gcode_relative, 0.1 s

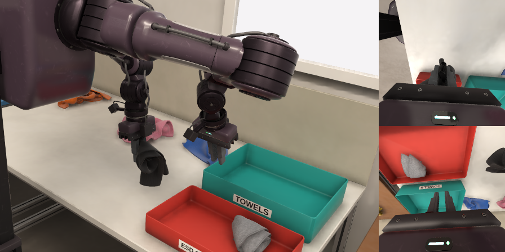R 404 -298 1042, 34 0 -94, 0 100 0, 14. L 360 -52 967, 0 -14 -99, 100 0 0, 15. Base. Camera -461 -804 1551, 75 53 -39, 60 -79 8

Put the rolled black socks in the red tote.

T1 G91 G1 X0.0 Y0.3 Z0.1
T2 G91 G1 X0.0 Y0.3 Z0.0 A0.0 B0.0 C0.0 S10.0
M100 (base) -3.8 -24.8 0.0
